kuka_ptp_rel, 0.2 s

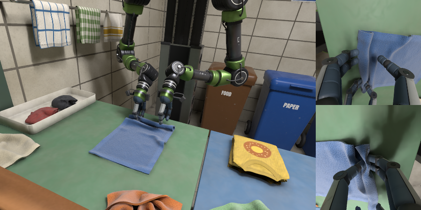R joints -51 -31 123 -41 -63 -120, 300 -81 822, 15 0 -99, -99 0 -15, 0, tips 0 -11 146, 12 6 147, -12 6 148. L joints -53 -27 127 -39 -70 -124, 308 55 857, 14 0 -99, 99 0 14, 43, tips 0 30 145, 12 -29 146, -12 -29 146. Torso joints 656. Base. Camera 1011 264 1273, -86 -29 -43, -36 93 8

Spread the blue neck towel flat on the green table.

L: PTP_REL {A1 -0.37, A2 -0.21, A3 -0.22, A4 -0.26, A5 0.11, A6 0.59}
L: GRIP(43.0)
